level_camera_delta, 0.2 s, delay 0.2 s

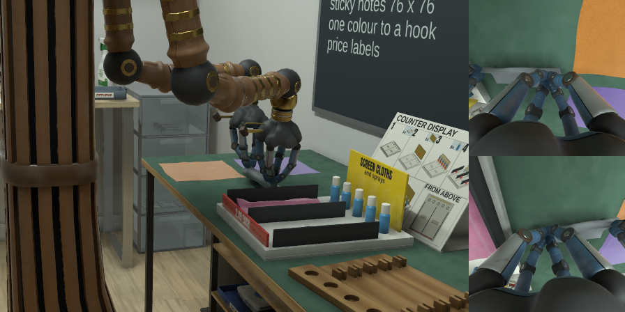R 133 477 1824, -6 98 17, 42 -13 90, 0, tips 0 -10 180, 13 -3 182, -1 8 183, -13 1 180. L 69 478 1997, 6 99 -16, -90 12 41, 0, tips 0 10 180, 11 2 182, -2 -7 182, -14 -1 180. Base. Camera 548, 1 23 97, 100 -4 0

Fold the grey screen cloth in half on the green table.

R467524486500500500500t500524485i464503474m501461474r533498477 L465524489500500500500t500477485i465498474m502537476r532501478 B500500500
